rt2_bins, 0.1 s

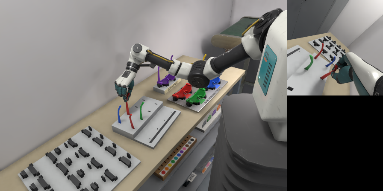R 560 -247 131, 9 22 -97, 35 91 24, 0, tips 15 39 124, 16 54 125, 6 44 70, -10 40 62, -21 40 56. Base. Camera 261 513 697, 22 -80 -56, -97 -21 -9

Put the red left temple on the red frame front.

0 126 127 137 128 128 129 254 128 128 128 128 128 128 128 128 127 128 128 127 128 128 128 128 128 128
